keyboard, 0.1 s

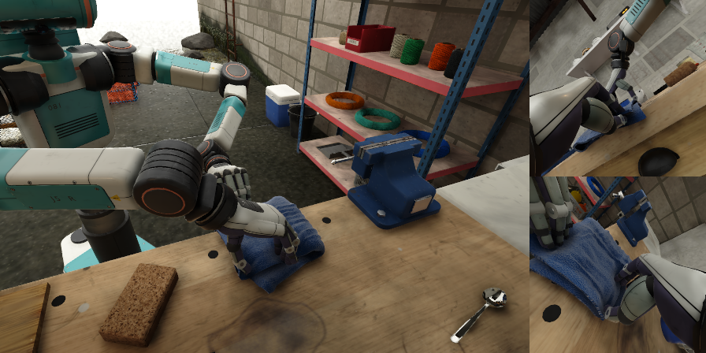R 6 383 302, 15 98 -16, 89 -6 46, 50, tips 14 15 122, 21 79 123, 4 80 123, -13 81 120, -28 82 106. L -62 392 419, 33 51 -80, -20 86 47, 0, tips 15 -41 123, 22 -53 121, 5 -50 123, -13 -47 119, -28 -50 106. Camera 566, 1 58 82, 100 -2 0

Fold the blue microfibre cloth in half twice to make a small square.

-
